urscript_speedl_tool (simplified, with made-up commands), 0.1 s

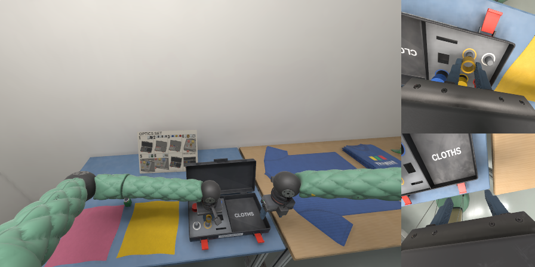R 305 654 343, 0 100 0, 99 0 11, 70. L 37 745 377, 0 100 0, -99 0 -11, 29. Base. Camera 836, 0 55 83, 100 0 0

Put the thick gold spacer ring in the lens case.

right: speedl(in_tool([0.001, -0.005, 0.000, 0.00, 0.00, 0.00]), a=5)
right: rq_move(92)
left: speedl(in_tool([-0.001, 0.005, 0.000, 0.00, 0.00, 0.00]), a=5)
left: rq_move(212)
set_base([0.000, 0.000, 0.00])
